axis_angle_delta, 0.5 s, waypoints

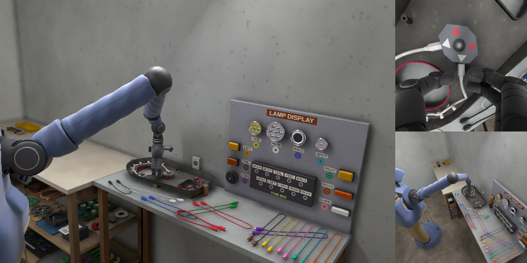R 560 -754 56, 0 1 -100, -99 17 0, 23, tips 0 -24 158, 15 22 160, -15 22 160. Base. Camera -1272 -596 832, 94 -19 -28, -19 -98 4

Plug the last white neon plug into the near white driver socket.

position: 0.0 0.0 -1.6; rotation: -0.07 -0.83 0.55 0.5; gripper: 2.3; thumb: 0.0 0.0 0.0; index: 0.0 0.0 0.0; middle: 0.0 0.0 0.0
base: 0.0 0.0 0.0
